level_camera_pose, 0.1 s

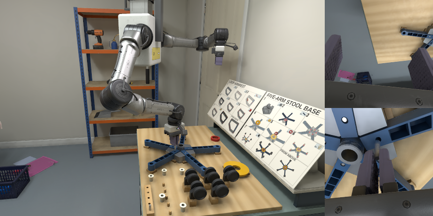R 66 474 950, 0 100 0, -83 0 -56, 6. L 362 94 1327, 0 100 0, -20 0 -98, 94. Base. Camera 1406, 0 29 96, 100 -1 0
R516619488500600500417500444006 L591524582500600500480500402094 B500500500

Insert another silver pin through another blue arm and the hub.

R516619487500600500417500444000
